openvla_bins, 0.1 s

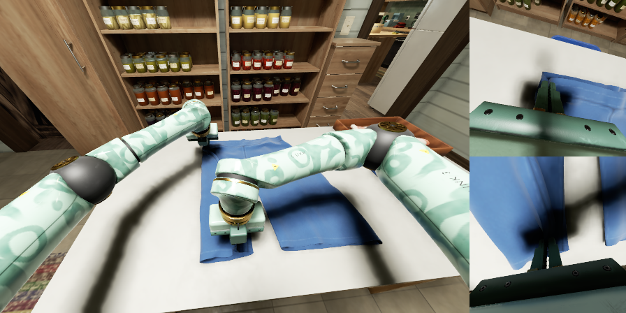R 4 207 393, 0 79 62, 100 -5 6, 6. L -119 -59 660, -3 29 96, 100 -7 5, 3. Base. Head -6 43. Camera 436, 0 -73 -68

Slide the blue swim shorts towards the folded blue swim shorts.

128 126 126 128 128 128 17 128 128 128 128 128 128 0 128 128 128 128 128
